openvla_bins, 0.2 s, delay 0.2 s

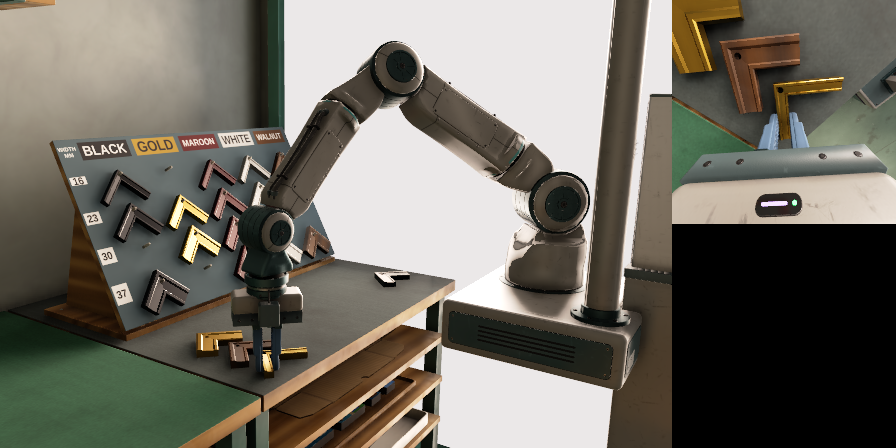R -113 227 1048, -1 98 20, 98 -3 21, 15. Camera 449, 1 -98 -20

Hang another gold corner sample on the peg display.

128 121 127 128 128 128 0
